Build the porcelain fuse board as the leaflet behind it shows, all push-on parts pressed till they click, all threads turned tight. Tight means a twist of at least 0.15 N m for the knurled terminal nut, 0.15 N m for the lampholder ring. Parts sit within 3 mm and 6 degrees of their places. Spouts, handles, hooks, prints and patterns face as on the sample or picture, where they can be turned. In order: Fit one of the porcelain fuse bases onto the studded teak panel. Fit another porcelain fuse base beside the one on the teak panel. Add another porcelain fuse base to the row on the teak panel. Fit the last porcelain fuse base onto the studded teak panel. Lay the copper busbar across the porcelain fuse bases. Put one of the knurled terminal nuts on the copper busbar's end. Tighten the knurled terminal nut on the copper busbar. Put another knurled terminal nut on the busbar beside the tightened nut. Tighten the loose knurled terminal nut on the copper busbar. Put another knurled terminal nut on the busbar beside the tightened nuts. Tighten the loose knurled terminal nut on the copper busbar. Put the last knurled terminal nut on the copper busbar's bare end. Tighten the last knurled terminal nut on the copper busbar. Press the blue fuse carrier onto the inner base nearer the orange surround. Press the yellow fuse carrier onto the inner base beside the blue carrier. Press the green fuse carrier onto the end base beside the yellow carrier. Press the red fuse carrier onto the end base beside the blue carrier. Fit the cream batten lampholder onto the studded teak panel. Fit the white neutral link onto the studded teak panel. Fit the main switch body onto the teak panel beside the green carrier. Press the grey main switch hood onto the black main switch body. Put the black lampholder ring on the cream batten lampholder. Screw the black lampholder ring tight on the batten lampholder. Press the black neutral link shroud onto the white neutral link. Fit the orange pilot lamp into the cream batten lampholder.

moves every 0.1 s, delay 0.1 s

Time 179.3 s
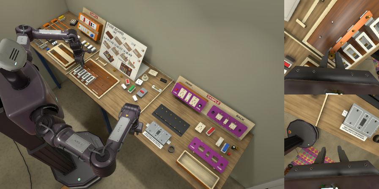C558 R488786362500600500598500481037e462694296 L381805515500600500472500404020e313712500

L500498498500555500500
L500498499500551500510
L500498499500532500508
L500498499500511500500
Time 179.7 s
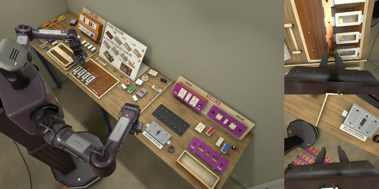C558 R488786362500600500598500481037e462694296 L381805515500600500413500450020e313712500

hold
hold
hold
hold
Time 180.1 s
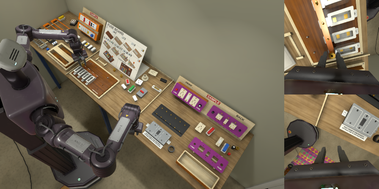C558 R488786361500600500598500481037e462694296 L382804515500600500411500454028e313712500

hold
hold
hold
L498500499
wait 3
L499499499500475500500
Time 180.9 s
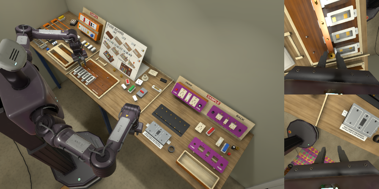C558 R488786362500600500598500481037e462694296 L381805515500600500412500453028e313712500

L499499499500450500500
L499499499500442500500
L500499500500441500500
L500500500500441500500
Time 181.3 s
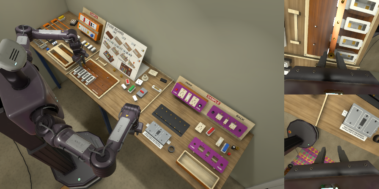C558 R488786362500600500598500481037e462694296 L381804514500600500462500407028e313713500

L499500499500441500500
L499499499500440500500
L499499499500440500500e502498501
L499499499500441500500
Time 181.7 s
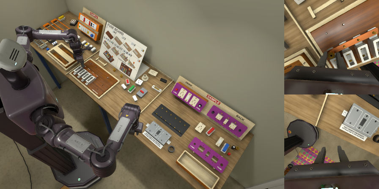C558 R488786362500600500598500481037e462694296 L381805514500600500549500413028e313713499

L500499500500441500500
L499500499500441500500
L499499499500440500500
L499499499500440500500
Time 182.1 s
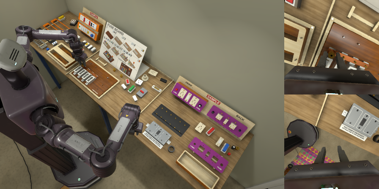C558 R488786362500600500598500481037e462694296 L381805515500600500599500484028e312713499

L499499500500441500500
L499500499500441501500
L500499499500440500500
L500499499500440500500
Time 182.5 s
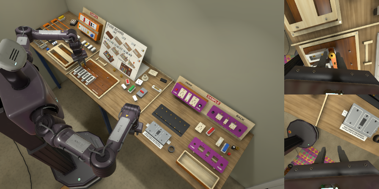C558 R488786362500600500598500481037e462694296 L381805514500600500574500567028e312714499

L499499500500441500500
L499500499500441500500
L499500499500440500500
L499499499500441500500
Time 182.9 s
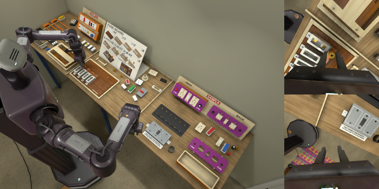C558 R488786362500600500598500481037e462694296 L381805514500600500494500600028e312716499

L499499499500441500472e503500501
L499499500500440500500
L499499500500444500500
L499499499500466500500
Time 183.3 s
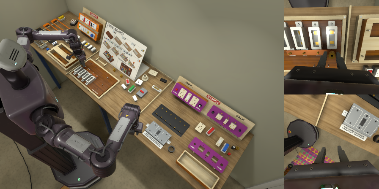C558 R488786362500600500598500481037e462694296 L381804515500600500418500558028e312716499

L499499499500488500500
hold
hold
hold
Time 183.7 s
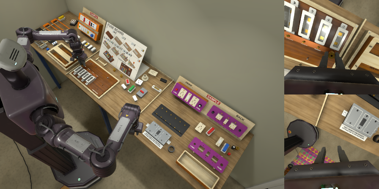C558 R488786362500600500598500481037e462694296 L381804515500600500408500540021e312716499

hold
L499499499500523500500
L499499499500546500500
L499499499500554500500
L499499499500555500500
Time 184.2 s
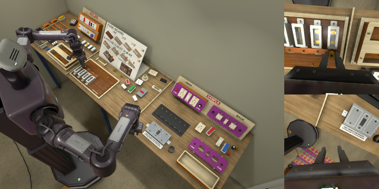C558 R488786362500600500598500481037e462694296 L381804515500600500442500582021e312715499

L500499499500555500500
L500499499500555500500
L500499499500555500500
L500499499500555500500
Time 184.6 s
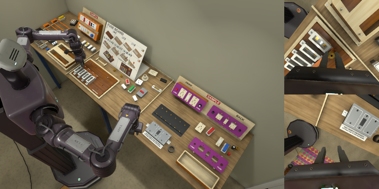C558 R488786362500600500598500481037e462694296 L381805515500600500522500598021e312715499

L500499498500555500500
L499499498500555500500e504496502
L499499498500555500500
L499499498500555500500
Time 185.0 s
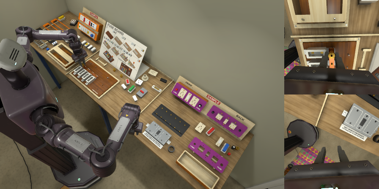C558 R488786362500600500598500481037e462694296 L381805515500600500587500550021e313714499

L499499498500555500500
L499499498500555500500
L499499498500555500500
L499499498500555500500
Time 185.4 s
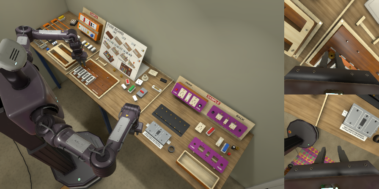C558 R488786362500600500598500481037e462694296 L381805515500600500595500470021e313713499

L499499498500555500500
L499499498500555500500
L499499498500555500500
L499499498500554500500
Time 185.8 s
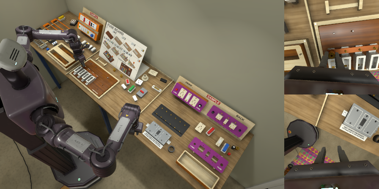C558 R488786362500600500598500481037e462694296 L381805515500600500542500409021e313713499

L499499498500555500500
L499499498500555500500
L499499498500555500500
L499499498500555500500e504496502
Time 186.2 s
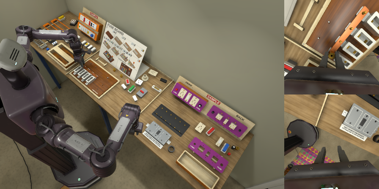C558 R488786362500600500598500481037e462694296 L381805515500600500462500408021e313713499

L499499499500555500500
L499499499500551500510
L499499499500532500508
hold
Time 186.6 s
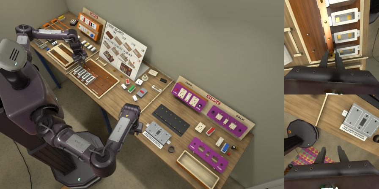C558 R488786362500600500598500481037e462694296 L381805515500600500412500453021e313711500

hold
hold
hold
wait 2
L499499499500475500500
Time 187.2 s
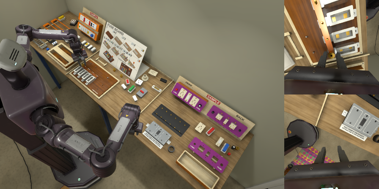C558 R488786362500600500598500481037e462694296 L381805515500600500411500454029e313711500

L499499499500450500500
L499499499500442500500
L500499499500441500500
L500499499500441500500
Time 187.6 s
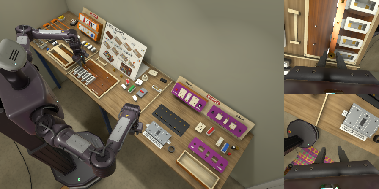C558 R488786362500600500598500481037e462694296 L381804515500600499462499408029e313712500

L499500499500441500500
L499499500501440500500
L499499499501440500500
L500499499500441500500
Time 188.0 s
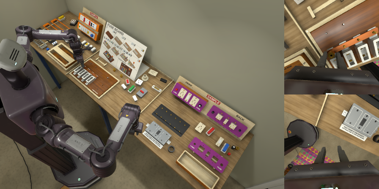C558 R488786362500600500598500481037e462694296 L381804515500600500549500413029e313713499

L499500499500441500500
L499499500500440500500
L499499499500441500500e503500501
L499499499500441500500
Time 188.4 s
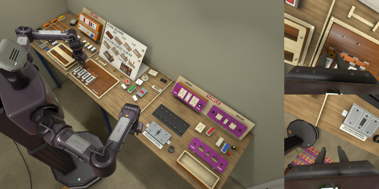C558 R488786362500600500598500481037e462694296 L381804515500600500599500484029e313714499

L500499499500440500500
L499500499500440500500
L499500499500441500500
L499499499500441500500
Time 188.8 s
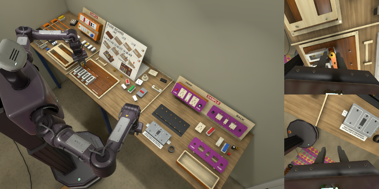C558 R488786362500600500598500481037e462694296 L381805515500600500574500567029e312714499

L500499500500441500500
L500499500500441500500
L499500499500440500500
L499499499500440500500e503499501
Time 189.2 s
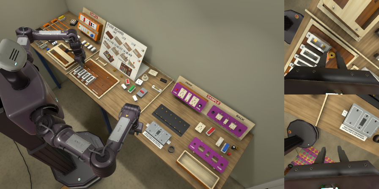C558 R488786362500600500598500481037e462694296 L381804515500600500494500600029e312716499

L498499499500441500471
L499499500500441500500
L499500499500445500500
L500499499500465500500
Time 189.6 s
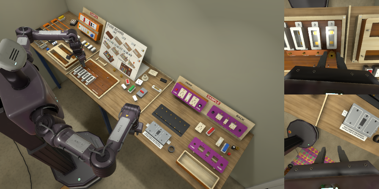C558 R488786361500600500598500481037e462694296 L381805515500600500419500558020e312715499

hold
hold
hold
hold
hold
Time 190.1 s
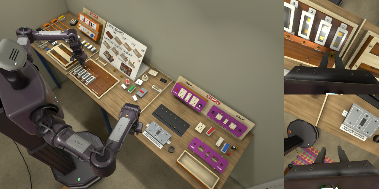C558 R488786362500600500598500481037e462694296 L381805515500600500409500541019e313716499

L499499499500523500500
L499499499500546500500
L500499499500554500500
L500499499500554500500
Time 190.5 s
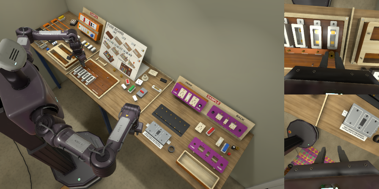C558 R488786362500600500598500481037e462694296 L381805515500600500443500582019e313715499

L500499499500555500500
L500499499500555500500
L500499499500555500500
L500499499500555500500
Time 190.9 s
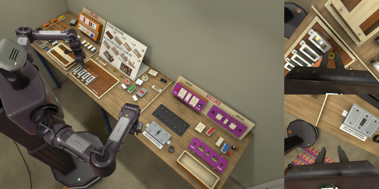C558 R488786362500600500598500481037e462694296 L381805515500600500522500598019e313715499

L500499498500554500500
L500499498500555500500
L500499498500555500500
L500499498500555500500
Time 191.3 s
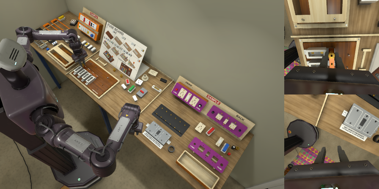C558 R488786362500600500598500481037e462694296 L381805515500600500581500559019e313715499

L500499498500555500500e503495502
L500499498500555500500
L499499498500555500500
L499499498500555500500
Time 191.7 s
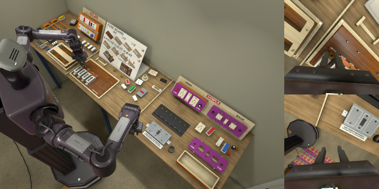C558 R488786362500600500598500481037e462694296 L381805515500600500595500470019e313713499

L499499498500554500500
L499499498500554500500
L499499498500555500500
L499499498500555500500
